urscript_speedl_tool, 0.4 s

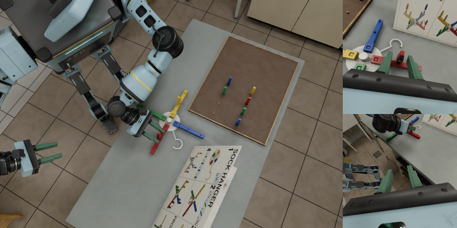R -446 887 238, 71 58 41, 50 0 -86, 37. L -88 1007 329, 73 56 -39, -46 -2 -89, 37. Base. Camera 1058, -3 92 39, 100 4 0

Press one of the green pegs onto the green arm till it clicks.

speedl(in_tool([0.000, 0.000, 0.000, 0.00, 0.00, 0.00]), a=5) # right
rq_move(169) # right
speedl(in_tool([0.006, -0.016, -0.165, 0.00, -0.02, -0.01]), a=5) # left
rq_move(168) # left
set_base([0.000, 0.000, 0.000])
